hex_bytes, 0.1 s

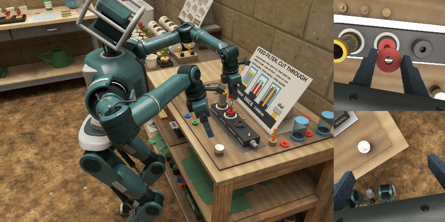R 125 595 804, 34 94 -1, -2 0 -100, 110. L 277 656 1104, 17 98 4, 20 1 -98, 36. Base. Camera 834, -2 55 83, 100 4 0

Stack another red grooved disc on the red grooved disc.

8008008008008008000007F07FB8337F98407FCBCF800800800
